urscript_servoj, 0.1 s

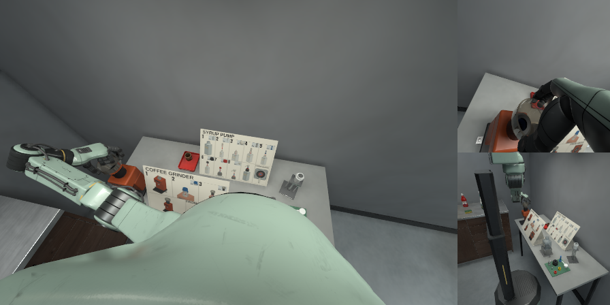R joints -77 51 54 -38 -110 93, 348 622 300, 0 0 -100, 89 -46 0, 84, tips 19 5 149, 31 108 150, 8 108 149, -14 52 67. Torso joints 775. Base. Head 12 57. Camera 98 14 961, 53 11 -84, 20 -98 0
servoj([-1.3486, 0.8823, 0.9407, -0.6716, -1.9252, 1.6151])
rq_move(70)
set_thumb([0.019, 0.005, 0.149])
set_index([0.031, 0.108, 0.150])
set_middle([0.008, 0.108, 0.149])
set_ring([-0.014, 0.052, 0.067])
set_torso([0.775])
set_base([0.000, 0.000, 0.0000])
set_head([0.2012, 0.9995])

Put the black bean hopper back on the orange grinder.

servoj([-1.3475, 0.8887, 0.9226, -0.6691, -1.9135, 1.6178])
rq_move(103)
set_thumb([0.021, 0.019, 0.148])
set_index([0.030, 0.101, 0.150])
set_middle([0.008, 0.101, 0.149])
set_base([0.000, 0.000, 0.0003])
set_head([0.2004, 0.9980])
